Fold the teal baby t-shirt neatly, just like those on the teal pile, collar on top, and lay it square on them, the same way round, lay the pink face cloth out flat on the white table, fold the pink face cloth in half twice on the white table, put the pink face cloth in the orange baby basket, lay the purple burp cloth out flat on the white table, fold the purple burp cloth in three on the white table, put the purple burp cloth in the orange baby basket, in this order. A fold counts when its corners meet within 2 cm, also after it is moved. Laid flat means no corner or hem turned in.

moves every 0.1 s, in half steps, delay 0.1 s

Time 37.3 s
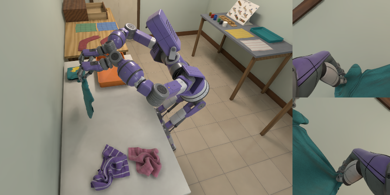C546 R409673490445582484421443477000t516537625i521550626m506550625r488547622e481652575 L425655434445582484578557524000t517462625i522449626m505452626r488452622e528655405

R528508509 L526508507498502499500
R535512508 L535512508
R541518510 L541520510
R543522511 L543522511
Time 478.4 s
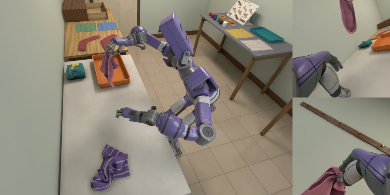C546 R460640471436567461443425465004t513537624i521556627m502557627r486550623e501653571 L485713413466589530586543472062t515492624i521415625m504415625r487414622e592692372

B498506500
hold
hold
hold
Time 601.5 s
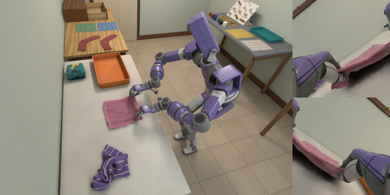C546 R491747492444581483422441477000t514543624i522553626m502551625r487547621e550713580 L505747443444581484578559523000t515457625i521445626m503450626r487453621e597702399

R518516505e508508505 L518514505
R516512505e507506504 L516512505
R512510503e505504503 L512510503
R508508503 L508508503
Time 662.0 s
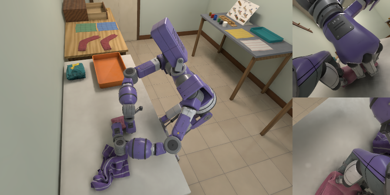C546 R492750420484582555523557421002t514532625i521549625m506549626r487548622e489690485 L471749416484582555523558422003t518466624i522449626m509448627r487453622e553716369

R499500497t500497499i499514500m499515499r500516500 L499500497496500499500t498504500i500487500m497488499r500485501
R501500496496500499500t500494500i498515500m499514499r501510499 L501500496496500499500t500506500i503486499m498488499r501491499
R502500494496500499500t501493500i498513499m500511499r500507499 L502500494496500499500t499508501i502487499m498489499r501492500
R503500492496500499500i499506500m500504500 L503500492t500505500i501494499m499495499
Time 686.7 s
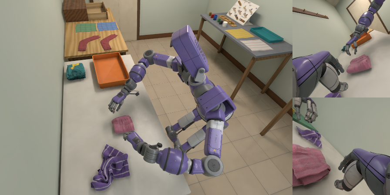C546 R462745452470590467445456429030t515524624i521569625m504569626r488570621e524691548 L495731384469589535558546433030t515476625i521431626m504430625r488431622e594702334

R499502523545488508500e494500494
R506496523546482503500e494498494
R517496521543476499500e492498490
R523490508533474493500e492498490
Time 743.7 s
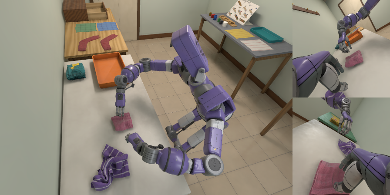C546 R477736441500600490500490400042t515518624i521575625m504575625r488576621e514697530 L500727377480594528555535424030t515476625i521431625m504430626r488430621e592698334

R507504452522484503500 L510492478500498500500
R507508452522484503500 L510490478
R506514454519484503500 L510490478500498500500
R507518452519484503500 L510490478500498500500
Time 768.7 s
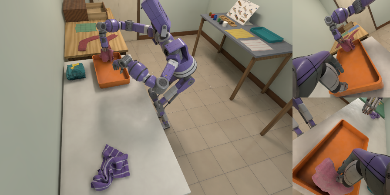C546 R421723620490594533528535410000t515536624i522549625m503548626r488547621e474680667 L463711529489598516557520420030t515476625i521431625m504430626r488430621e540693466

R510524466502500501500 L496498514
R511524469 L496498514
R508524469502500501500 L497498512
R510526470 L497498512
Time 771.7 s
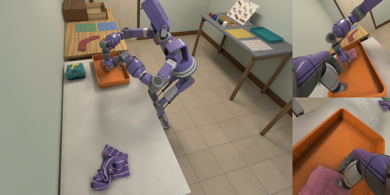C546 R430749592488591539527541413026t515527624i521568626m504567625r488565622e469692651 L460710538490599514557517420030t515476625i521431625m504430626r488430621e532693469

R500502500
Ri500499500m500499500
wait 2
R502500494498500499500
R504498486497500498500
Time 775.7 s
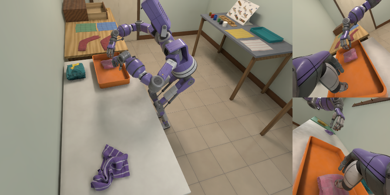C546 R435731609493594467481466408028t515525624i521568625m504568625r488569621e499690692 L460710538490599514557517420030t515476625i521431625m504430626r488430621e532692469

R493502522
R491502525504500498500
R490502530506500499500
R491502532e502488504
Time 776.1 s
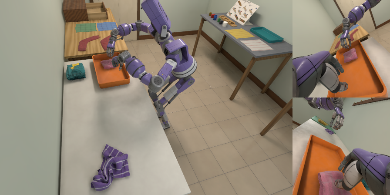C546 R434732614494595468481468407028t515525624i521568625m504568625r488569621e500689693 L460710538490599514557517420030t515476625i521431625m504430626r488430621e532692470

R491502532504500501500
R492502531506500499500
R493504526
R494502520503500499500
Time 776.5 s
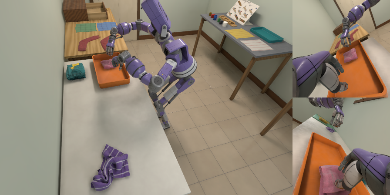C546 R432732621494596472481471406028t515525624i521568625m504568625r488569621e500688693 L460710538490599514557517420030t515476625i521431625m504430626r488430621e532692469

R496502514
hold
R499500502
hold
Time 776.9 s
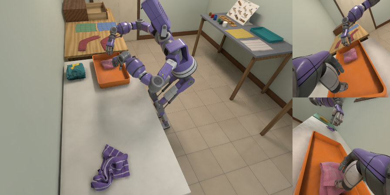C546 R431732624495596473481472406028t515525624i521568625m504568625r488569621e500688693 L460710538490599514557517420030t515476625i521431625m504430626r488430621e532692469

hold
R498500499502504501500t500494500i500506500m500506500r500506500
R494500498503506499500t500489500i500511500m500511500r500511500
R491500499503510499500t500484500i500516500m500516500r500513500
R488502497504514501500r500512500
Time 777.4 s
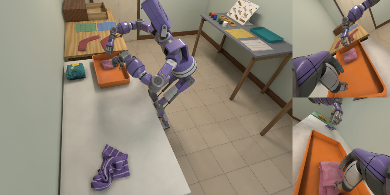C546 R430732624494596474478473406043t515518624i521576625m504576625r488576622e500687694 L460710538490599514557517420030t515476625i521431625m504430626r488430621e532692469

R486502496506518502500
R486502496506520502500
R486502496506520502500
R486504496504520501500
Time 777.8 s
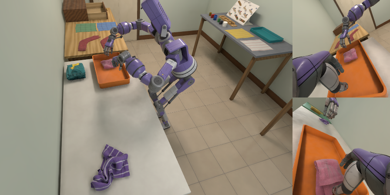C546 R427733623490597479466477409061t515509624i521585625m504585625r488586622e500687694 L460710538490599514557517420030t515476625i521431625m504430626r488430621e532692469

R484506495506522502500
R486508496507522500500
R486508496507520500500
R489508495506520502500
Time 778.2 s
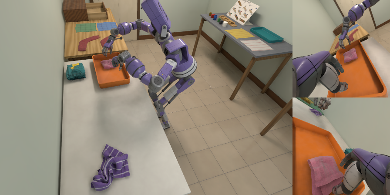C546 R424734622487598485452481414061t515509624i521585625m504585625r488586621e500686694 L460710538490599514557517420030t515476625i521431625m504430626r488430621e532692470

R489510495506520502500
R489512495506522502500
R492520495507520500500
R492524497507520500500
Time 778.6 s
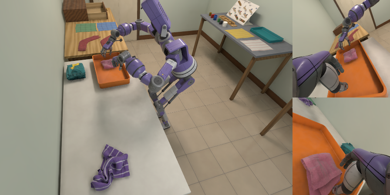C546 R422737622485599492440484421061t515509624i521585625m504585625r488586621e499687693 L460710538490599514557517420030t515476625i521431625m504430626r488430621e532692470

R492524497507518500500
R493524496506516499500
R495518497504512501500
R497512498503510502500
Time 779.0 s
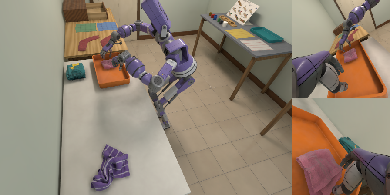C546 R420742621485599498431488429061t515509624i521585625m504585625r488586621e497689691 L460710538490599514557517420030t515476625i521431625m504430626r488430621e532692470

R498506499
hold
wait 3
R502502501
R502504501
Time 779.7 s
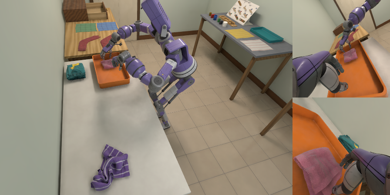C546 R420743621484599500429488431061t515509624i521585625m504585625r488586621e497690691 L460710538490599514557517420030t515476625i521431625m504430626r488430621e532692469

R500508500
R500508500497500501500
R500510500
R502510501499500502500
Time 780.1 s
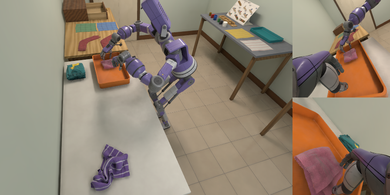C546 R420744621484599499429487431061t515509624i521585625m504585625r488586621e497690691 L460710538490599514557517420030t515476625i521431625m504430626r488430621e532692470

R500510500498500503500
R500510500
R500510500499500502500
R500510500497500501500
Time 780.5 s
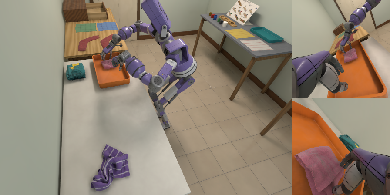C546 R420746621482598498429485431061t515509624i521585625m504585625r488586621e498691691 L460710538490599514557517420030t515476625i521431625m504430626r488430621e532692469

R502510501496500502500
R502512501
R502512501499500502500
R500510500499500502500
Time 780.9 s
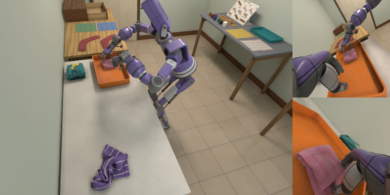C546 R420748621481598496429483431061t515509624i521585625m504585625r488586621e498691691 L460710538490599514557517420030t515476625i521431625m504430626r488430621e532692469

R500510500
R500510500499500502500
R500512500
R500500500
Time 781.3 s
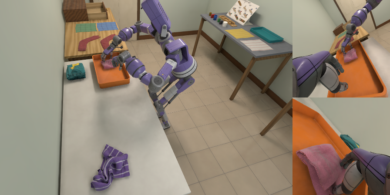C546 R420750621480598495430482431061t515509624i521585625m504585625r488586621e499692691 L460710538490599514557517420030t515476625i521431625m504430626r488430621e532692469

hold
R499500502
hold
hold
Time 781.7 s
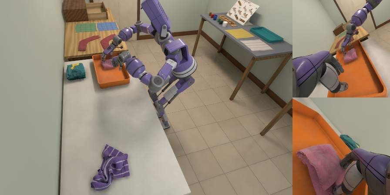C546 R420750621480598495430482431061t515509624i521585625m504585625r488586621e499692691 L460710538490599514557517420030t515476625i521431625m504430626r488430621e532692469

Rt500499500
R500502500499500502500
hold
hold
hold
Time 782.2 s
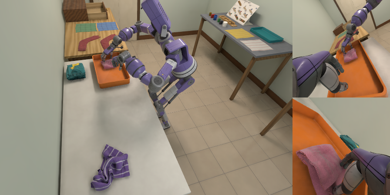C546 R420750621479598494430481431061t515509624i521585625m504585625r488586621e499692692 L460710538490599514557517420030t515476625i521431625m504430626r488430621e532692469

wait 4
R500500500497500501500
R500500500496500502500
R500500500495500504500
R500502500497500505500
R500504500494500506500
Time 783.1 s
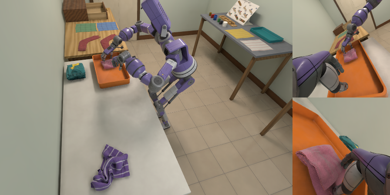C546 R420749621477597492430478432062t515508624i521585625m504585625r488586621e500691692 L460710538490599514557517420030t515476625i521431625m504430626r488430621e532692470

R500504500494500506500
R501506503495500504500
R500506500497500505500
hold
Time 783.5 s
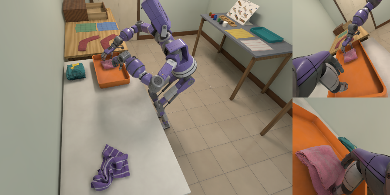C546 R421749621474596489431474433062t515508624i521585625m504585625r488586621e501691693 L460710538490599514557517420030t515476625i521431625m504430626r488430621e532692470

Rt501500501
hold
Rt501501501
hold
Rt501502500i500498500m500499500r500495500
Rt501507500i500495500m500498500r500494500
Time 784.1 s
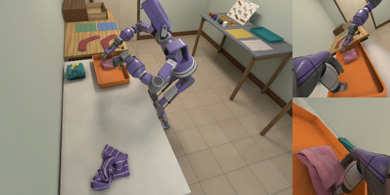C546 R421749621473596489431473433062t515508625i521585625m504585625r488586622e501691693 L460710538490599514557517420030t515476625i521431625m504430626r488430621e532692469

Rt501511499i500493500m500496500
R497508501r500497500
Rt501508500m500497500r500497500
Rt501506500i500497500m500497500r500495500
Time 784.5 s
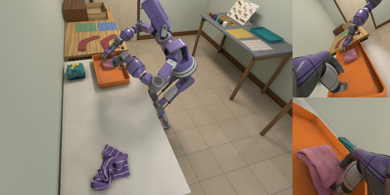C546 R421750621474596489431473433052t515513624i521579625m504581625r488580622e501691693 L460710538490599514557517420030t515476625i521431625m504430626r488430621e532692470

Rt501504500i500498500m500497500r500495500
Rr500496500
Rt501503500r500497500
Rm500499500
hold
R498502499501498498500t500503500
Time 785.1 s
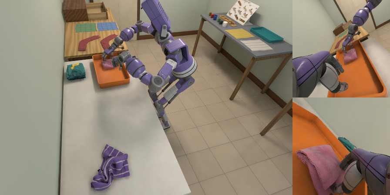C546 R421750621473596489431473433050t515512624i521577625m504578625r488573622e501691693 L460710538490599514557517420030t515476625i521431625m504430626r488430621e532692469

R497500498502498497500
R497500498503500495500r500499500
R497502498504500493500
R497504498507500493500
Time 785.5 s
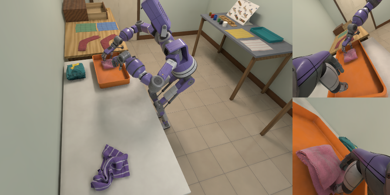C546 R420750621476597491431476432049t514513624i521577625m504578625r488573622e500691693 L460710538490599514557517420030t515476625i521431625m504430626r488430621e532692469

R497506498507498493500m500499500
R498504499506498494500
R498504499505500496500
hold
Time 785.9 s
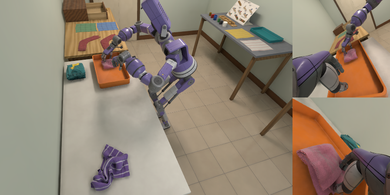C546 R420750621481598495430483430048t515514624i521577625m504577625r488572622e498692691 L460710538490599514557517420030t515476625i521431625m504430626r488430621e532692469

Rr500499500
hold
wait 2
R497502501500502500500t501500500i500501500m500501500r500502500
R497500501t500494501i500508501m500508501r500511501
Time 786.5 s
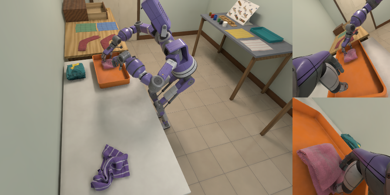C546 R420750621482598496430484431048t515514624i521577625m504577625r488571621e498692691 L460710538490599514557517420030t515476625i521431625m504430626r488430621e532692470

R496500499501504498500t500487500i500516500m500516500r500517501
R497502498501506498500t500485500i500517500m500517500r500521500
R497502498t501486499i500514499m500514499r500515499
R497500498501504498500t501490499i500510499
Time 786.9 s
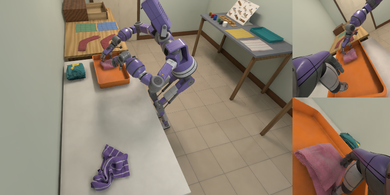C546 R419750621483598497427485433076t514502625i521592626m504593625r488591622e497693690 L460710538490599514557517420030t515476625i521431625m504430626r488430621e532692469

R496500499501504498500t501493499m500502500
R496502499500504500500t501496499m500499500r500501500
R498502499500506500500t500504500i500498500r500496500
R498502499t500511501i500493501m500497500
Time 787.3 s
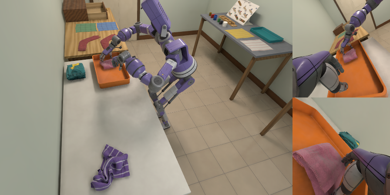C546 R419750621483599498426486435089t515494624i521600625m504596625r488596622e497693690 L460710538490599514557517420030t515476625i521431625m504430626r488430621e532692469

R497500498501504498500t500516502i500490501m500496500r500496500
R496500499503504499500t500511501m500496500r500497500
R496500499503506499500t500505500i500496500m500497500r500496500
R498502499t500500499m500498500r500496500
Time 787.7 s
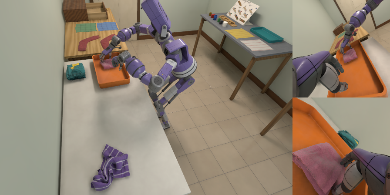C546 R418750621484599500423487437069t515508625i521591626m504593625r488591622e496694689 L460710538490599514557517420030t515476625i521431625m504430626r488430621e532692469

R498502499501504498500i500498500m500497500r500496500
R497502501501504498500r500496500
Ri500498500m500497500
Ri500498500r500497500
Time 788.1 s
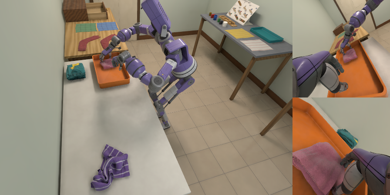C546 R418751621485599501421488439068t515507624i521590626m504590625r488585622e495694688 L460710538490599514557517420030t515476625i521431625m504430626r488430621e532692469

Rm500498500
hold
Rr500499500
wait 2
Rt500498500i500499500m500501500r500501500
R501502498t500492501i500506501m500506501r500509501
Rt500486500i500509500m500513500r500517500
Rt500486499i500510500m500514500r500519500
